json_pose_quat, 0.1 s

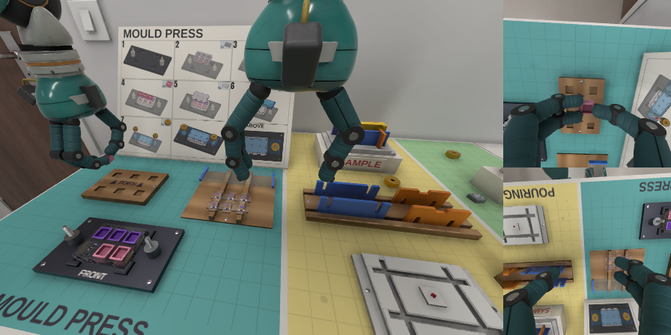R 366 -92 118, 0 0 -100, 34 94 0, 79, tips 0 -49 145, 12 47 147, -12 47 147. L 543 189 54, 1 0 -100, 94 -35 1, 11, tips 0 15 129, 12 -13 131, -12 -13 130. Base. Head -12 34. Camera 195 -18 242, 81 -17 -57, -20 -98 0
{"right": {"position": [0.366, -0.092, 0.118], "rotation": [0.000, 0.172, 0.985, 0.001], "gripper": 0.079, "thumb": [0.000, -0.049, 0.145], "index": [0.012, 0.047, 0.147], "middle": [-0.012, 0.047, 0.147]}, "left": {"position": [0.543, 0.189, 0.054], "rotation": [0.003, 0.821, 0.571, 0.003], "gripper": 0.011, "thumb": [0.000, 0.015, 0.129], "index": [0.012, -0.013, 0.131], "middle": [-0.012, -0.013, 0.130]}, "base": [0.000, 0.000, 0.000], "head": [-0.202, 0.601]}

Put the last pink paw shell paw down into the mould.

{"right": {"index": [0.012, 0.048, 0.147], "middle": [-0.012, 0.048, 0.147]}, "left": {"position": [0.489, 0.180, 0.062], "rotation": [0.001, 0.821, 0.571, 0.001], "gripper": 0.000, "thumb": [0.000, 0.011, 0.126], "index": [0.012, -0.009, 0.129], "middle": [-0.012, -0.010, 0.128]}}
